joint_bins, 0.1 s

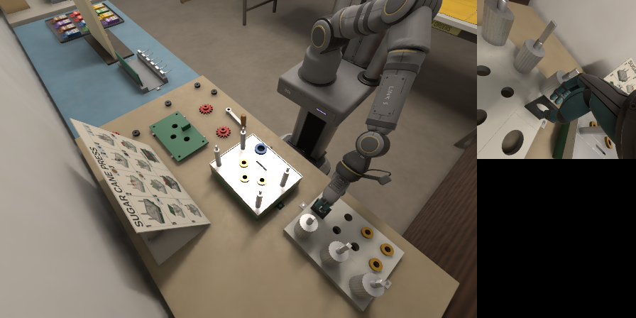R joints -71 47 -29 97 -28 21 83, 452 327 101, 0 0 -100, 100 -7 0, 22, tips 13 19 105, 18 54 105, 3 55 105. Torso joints 576. Base. Camera 805 326 718, -38 -40 -83, -72 70 -1

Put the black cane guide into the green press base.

128 128 128 128 128 128 128 42 128 130 128 128 127 128 128 127 128 128 128 128 128
